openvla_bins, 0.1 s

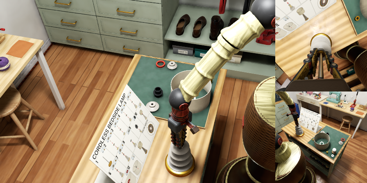R 181 212 1379, 10 66 74, 74 -55 39, 24. Base. Camera 1383, -9 -66 -75

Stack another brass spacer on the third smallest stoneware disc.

128 128 128 128 128 128 70 128 128 128
